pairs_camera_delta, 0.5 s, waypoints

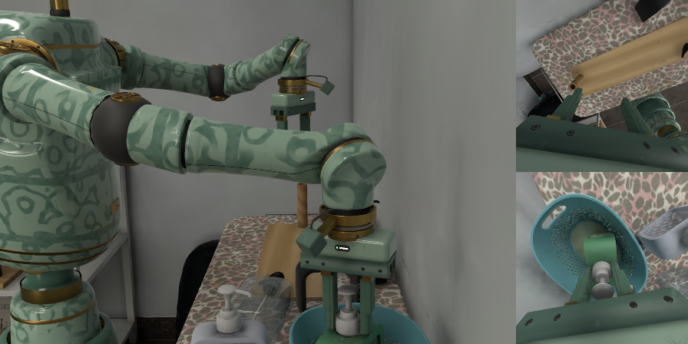R 116 189 819, 4 97 24, -91 -6 41, 34. L 84 -64 1483, 3 98 22, -65 19 -74, 70. Base. Camera 1260, -3 -97 -22

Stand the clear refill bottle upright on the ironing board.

R: position x=+1 y=+18 z=+5 rotation rx=-0.7 ry=+0.0 rz=+0.1 grip=+32 | L: position x=+0 y=+0 z=+0 | base forward=+0 left=+0 turn_left=+0.0
